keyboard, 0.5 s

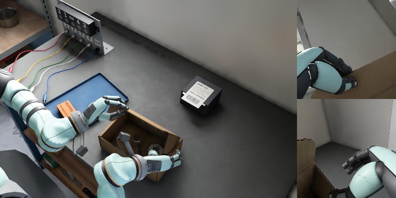R 61 760 444, 26 60 75, 96 -5 -29, 45, tips 13 10 105, 18 69 106, 4 67 106. L -64 683 537, 83 47 32, -30 84 -45, 0, tips 14 -34 104, 19 -45 105, 4 -43 105. Base. Camera 928, 1 76 65, 100 -1 0

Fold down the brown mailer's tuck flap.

R> d59 r18 w21 k4 q13 j14 z24 thumb 0 -3 0 index 0 3 0 middle 0 5 -1
